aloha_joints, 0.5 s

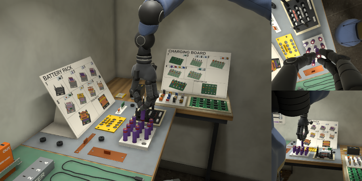R joints 120 34 -126 120 -62 13 15, 666 -169 953, 0 2 -100, -91 41 1, 4, tips 0 -13 176, 15 15 178, -15 12 177. Torso joints 665. Base. Camera 459 615 1320, 27 -90 -35, -96 -30 1
[2.102, 0.597, -2.201, 2.086, -1.079, 0.225, 0.265, 0.03, 0.000, -0.013, 0.176, 0.015, 0.015, 0.178, -0.015, 0.012, 0.177, 0.665, 0.000, 0.000, 0.000]

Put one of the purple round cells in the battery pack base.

[2.099, 0.725, -2.205, 2.013, -1.161, 0.232, -0.359, 0.00, 0.000, -0.005, 0.173, 0.015, 0.006, 0.175, -0.015, 0.008, 0.176, 0.664, 0.000, 0.000, 0.000]
